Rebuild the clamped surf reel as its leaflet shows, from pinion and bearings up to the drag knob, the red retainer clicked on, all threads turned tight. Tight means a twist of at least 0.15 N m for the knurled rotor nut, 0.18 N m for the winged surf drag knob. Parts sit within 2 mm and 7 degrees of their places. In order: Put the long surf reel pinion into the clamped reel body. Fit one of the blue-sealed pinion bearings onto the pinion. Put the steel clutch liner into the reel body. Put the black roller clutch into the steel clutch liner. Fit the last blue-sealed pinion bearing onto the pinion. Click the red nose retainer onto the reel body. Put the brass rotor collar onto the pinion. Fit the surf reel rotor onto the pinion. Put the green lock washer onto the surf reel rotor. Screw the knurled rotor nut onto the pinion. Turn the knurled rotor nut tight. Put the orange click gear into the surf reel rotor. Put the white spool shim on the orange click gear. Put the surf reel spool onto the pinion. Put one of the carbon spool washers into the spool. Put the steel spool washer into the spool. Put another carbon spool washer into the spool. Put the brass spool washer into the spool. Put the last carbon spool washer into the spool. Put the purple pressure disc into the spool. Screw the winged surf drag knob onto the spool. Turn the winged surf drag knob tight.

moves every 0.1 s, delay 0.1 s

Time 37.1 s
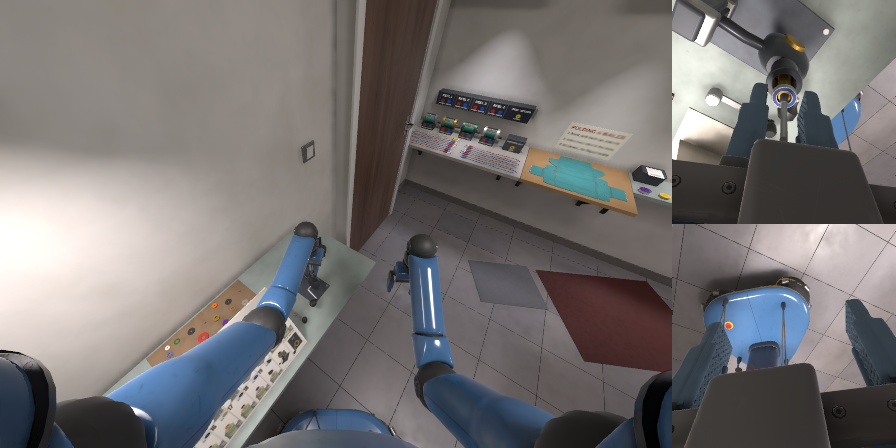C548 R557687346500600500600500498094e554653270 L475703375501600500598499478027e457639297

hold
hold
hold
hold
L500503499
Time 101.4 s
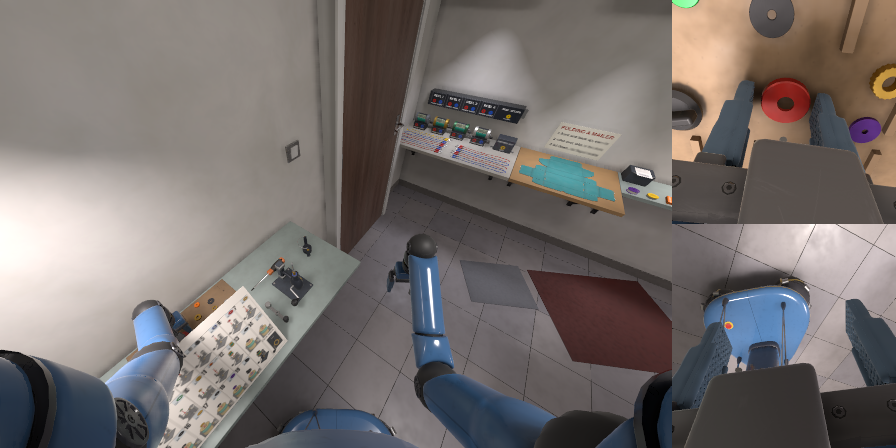C548 R557687346500600500600500498094e554653270 L352739324500600500566500575047e404641278

L499500500500500500483
L499500500
hold
hold
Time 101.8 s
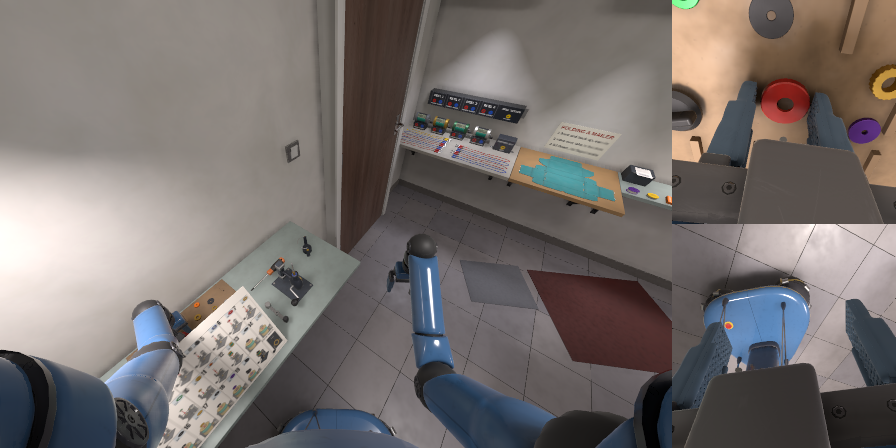C548 R557687346500600500600500498094e554653270 L352739324500600500566500575038e404640278

hold
hold
L500500500500500500492
hold
hold
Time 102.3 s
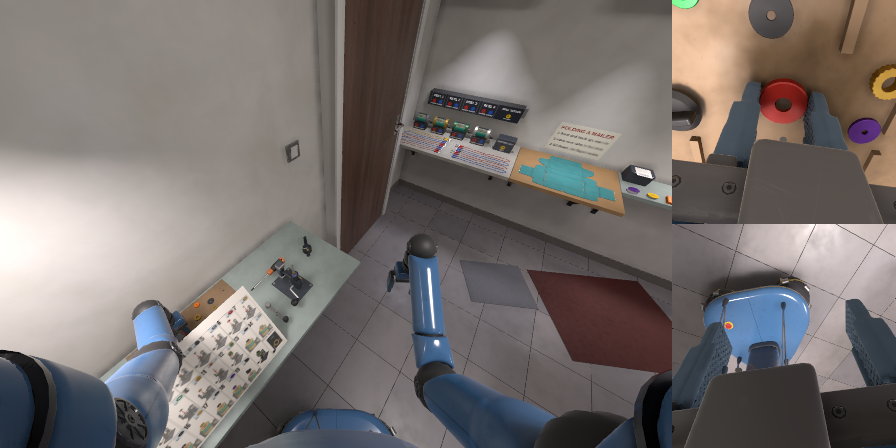C548 R557687346500600500600500498094e554653270 L352739324500600500566500575037e404640278

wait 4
L501500500
hold
L501499500
hold
hold
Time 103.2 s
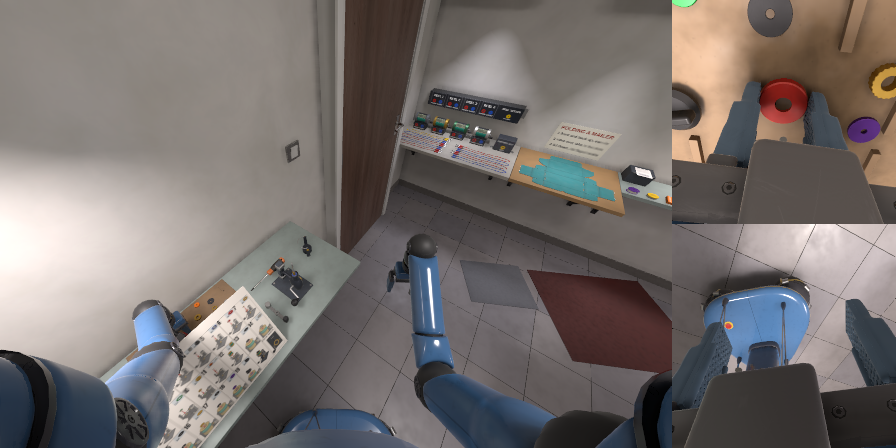C548 R557687346500600500600500498094e554653270 L352739324500600500566500575037e404641278

L500500500
L500499500
L500494500
L501488501
L504479503
L509471507500502500500
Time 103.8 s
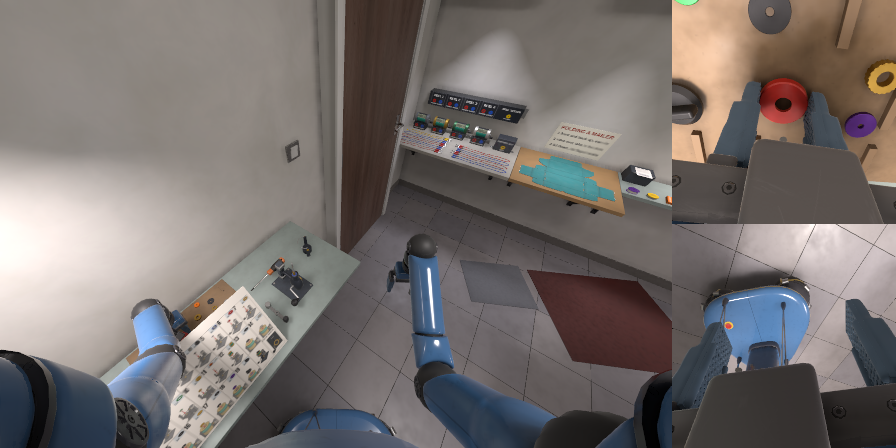C548 R557687346500600500600500498094e554653270 L352737324500600501566500575037e406642276

L519467518500505500500
L530467529500508500500
L537470535500512500500
L540474538499515499500
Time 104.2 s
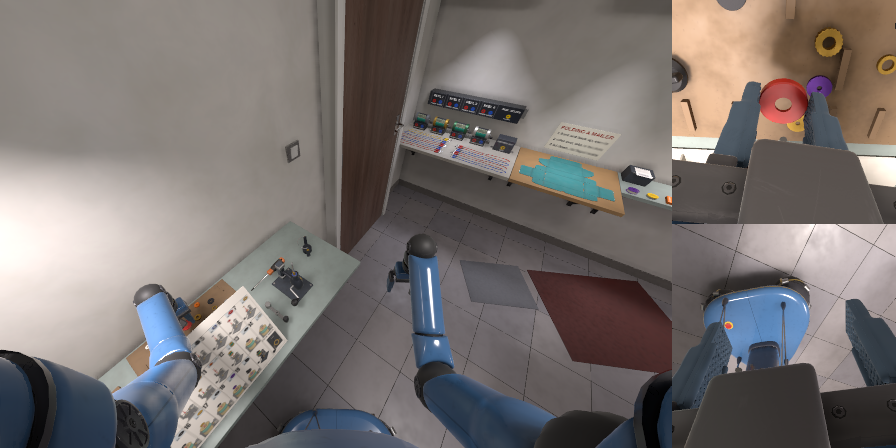C548 R557687346500600500600500498094e554653271 L360723332499600501571500570037e414647275

L542475539499515499500
L543475538500515499500
L545476534500516500500
L546475531500516500500
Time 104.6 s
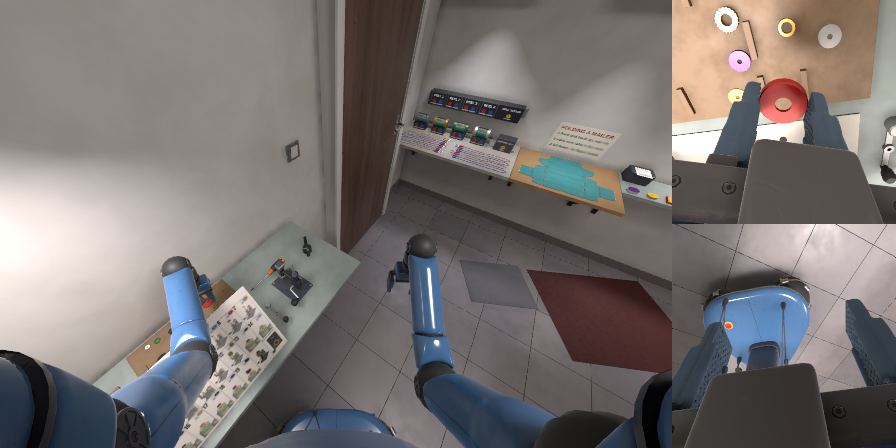C548 R557687346500600500600500498094e554653270 L379711348500600500585500552037e421646280

L548475528500516499500
L550475525500515499500
L552475521500515500500
L553475517500516500500
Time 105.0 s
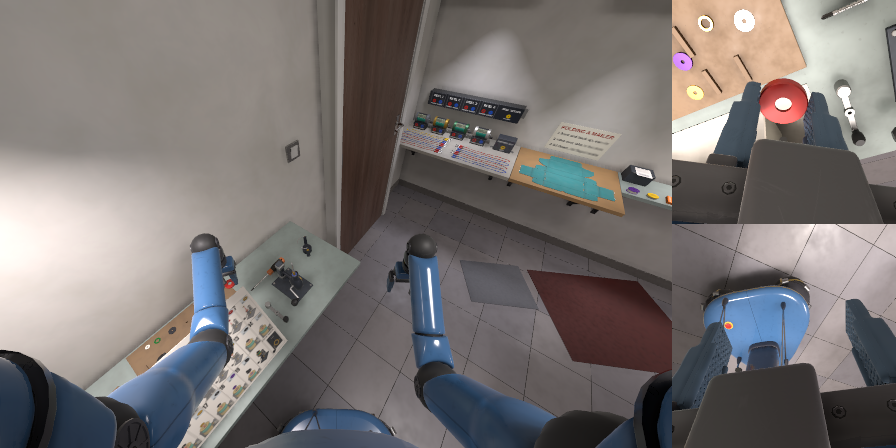C548 R557687346500600500600500498094e554653270 L401700361500600500595500530037e428645286

L554475514500516499500
L554476513500515499500
L555477513500514499500
L555480513500513500500
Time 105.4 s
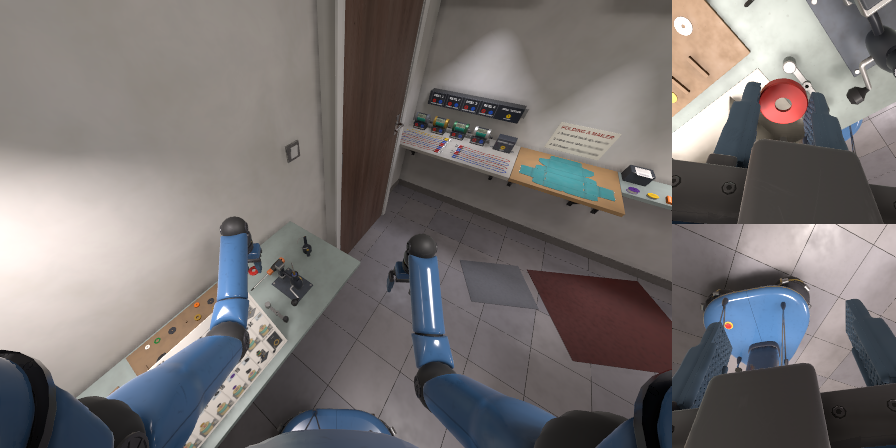C548 R557687346500600500600500498094e554653270 L425689368500600500600500506037e437644290

L554488513500509500500
L550496512500504499500
L540503509500502499500
L528509507
